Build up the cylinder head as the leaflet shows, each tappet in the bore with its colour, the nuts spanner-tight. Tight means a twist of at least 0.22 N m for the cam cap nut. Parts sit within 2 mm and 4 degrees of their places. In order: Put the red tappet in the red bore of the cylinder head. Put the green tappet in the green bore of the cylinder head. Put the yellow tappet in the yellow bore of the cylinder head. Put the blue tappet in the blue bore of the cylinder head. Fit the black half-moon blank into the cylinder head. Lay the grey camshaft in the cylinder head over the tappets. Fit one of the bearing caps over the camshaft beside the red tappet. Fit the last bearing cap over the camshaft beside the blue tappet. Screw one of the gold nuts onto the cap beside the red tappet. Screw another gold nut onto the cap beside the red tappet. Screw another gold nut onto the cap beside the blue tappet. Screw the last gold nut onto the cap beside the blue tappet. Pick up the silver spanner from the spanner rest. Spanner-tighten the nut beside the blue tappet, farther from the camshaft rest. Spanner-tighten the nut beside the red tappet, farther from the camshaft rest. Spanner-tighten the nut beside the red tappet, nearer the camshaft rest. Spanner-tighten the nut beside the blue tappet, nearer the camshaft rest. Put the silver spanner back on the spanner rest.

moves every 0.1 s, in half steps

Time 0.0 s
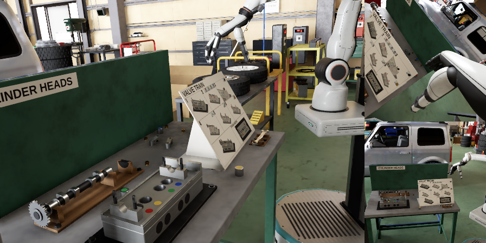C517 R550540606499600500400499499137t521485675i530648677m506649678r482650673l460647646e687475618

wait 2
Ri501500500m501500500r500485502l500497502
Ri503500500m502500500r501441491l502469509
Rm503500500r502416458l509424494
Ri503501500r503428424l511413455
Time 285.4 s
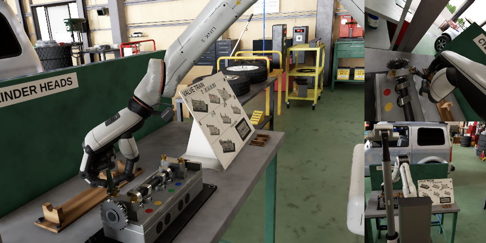C517 R451591425491600503405492471000t525552654i526582656m509564589r486562579l469559572e566466418

R501496504500502500500
R497496503501494502500
R498498507501498502500i503488494
R501498508500506500500
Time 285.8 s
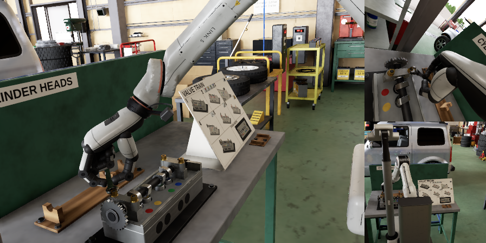C517 R450591426490599503405491470000t525552654i526581656m509564589r486562579l469559572e566467418

R500496511
R496496512500500500500
R494496513
R493496511500498500500
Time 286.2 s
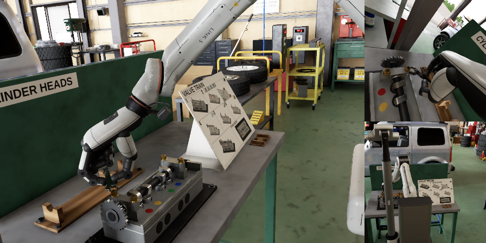C517 R449590429491600503404492472000t525552654i527581656m509564589r486562579l469559572e565467419

R498496507
hold
hold
hold
hold
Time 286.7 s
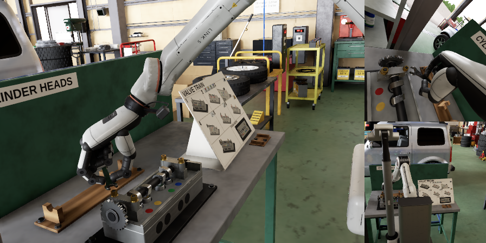C517 R448590429491600503404492472000t525552654i527581656m509564589r486562579l469559572e565468419

R501484497500496500500
R502470493500488500500
R504464486501476502500
R504468482501462502500
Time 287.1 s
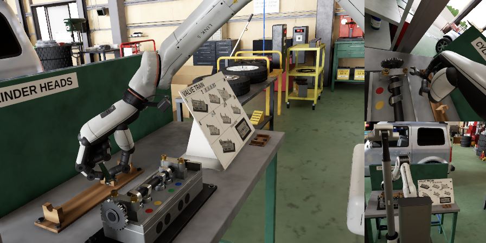C517 R448586428490599503408492462000t525552654i527581656m509564589r486562579l469559572e566467419

R503470480500454500500
R502472482497454499500
R502480487497464499500
R502490493498476501500
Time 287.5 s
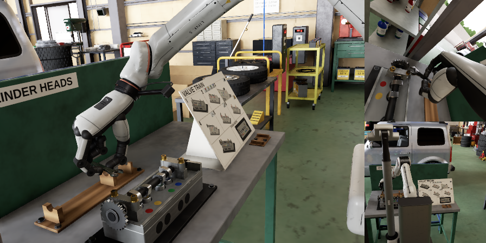C517 R448580423489599500424492435000t525552654i527581656m509564589r486562579l469559572e564469421

R503496497498488501500
hold
hold
hold
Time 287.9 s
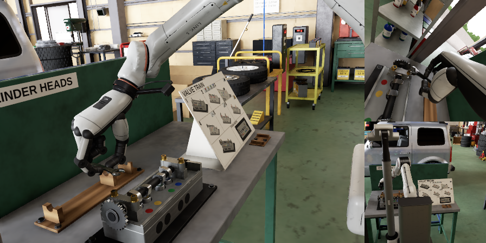C517 R448580423489599499428491431000t525552654i527581656m509564589r486562579l469559572e563471422

B503503500
B511512500
B520521500
B524525500
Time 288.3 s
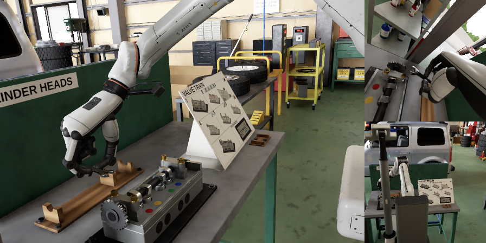C517 R443580421489599499428491431000t525552654i527581656m509564589r486562579l469559572e557471420

B520521500
B509510500
hold
hold
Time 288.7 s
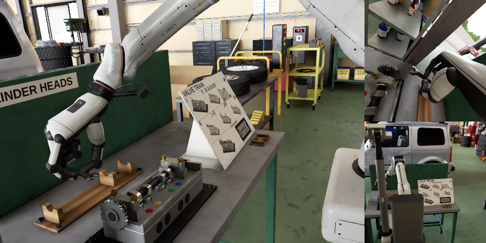C517 R435580419489599499428491431000t525552654i527581656m509564589r486562579l469559572e550470418

hold
hold
hold
hold
hold
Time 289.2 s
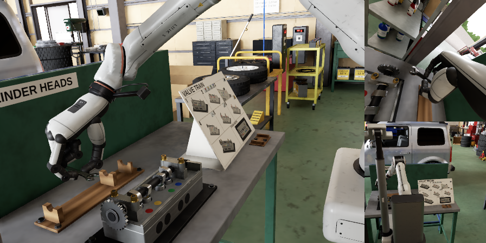C517 R435580419489599499428491431000t525552654i527581656m509564589r486562579l469559572e550471418

R505502496500492500500
R505508490500482500500
R504514486500472500500
R504520482500462500500
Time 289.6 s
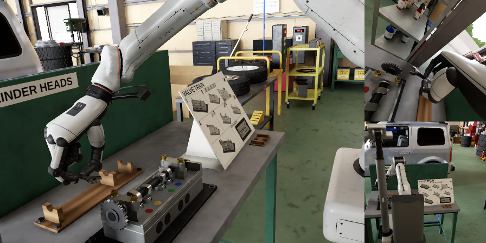C517 R436582416489599498437492423000t525552654i527581656m509564589r486562579l469559572e547473419

R503520478500454500500
R500518477500448500500t503510496i501488493
R498514477500448500500
R501514478500448500500
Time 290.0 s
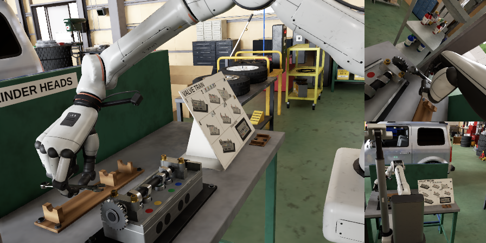C517 R435586412490599495466492406000t526552654i527581656m509564589r486562579l469559572e538485420

R502510480499452498500
R502508482497456499500
R504508488497466499500
R508508493500478500500
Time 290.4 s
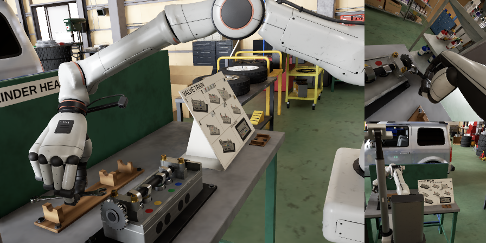C517 R435589407492599492500492400000t526552654i527581656m509564589r486562579l469559572e530497420

R507504495500490500500
hold
R502498499499500498500
hold
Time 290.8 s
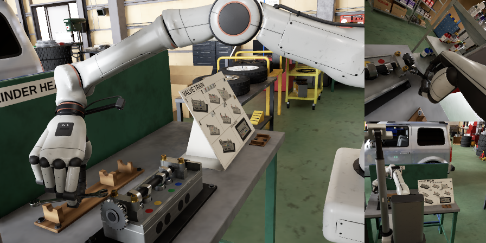C517 R436590406493599491507492401000t526552654i527581656m509564589r486562579l469559572e529499419

hold
R503496501
hold
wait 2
R504498501501498502500
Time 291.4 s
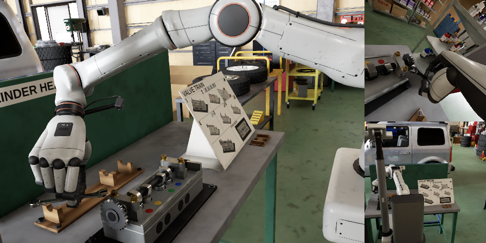C517 R436590406493599491507492401000t526552654i527581656m509564589r486562579l469559572e529500419

R504500501499496504500
R504500501499496504500
R505500502499496504500
R507498502
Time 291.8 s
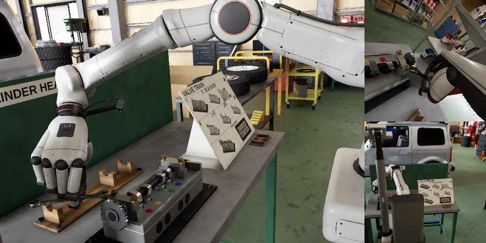C517 R436591406490599491510492401000t526552654i527581656m509564589r486562579l469559572e530499419

R509498501
R509496501
R509496501
R507498502
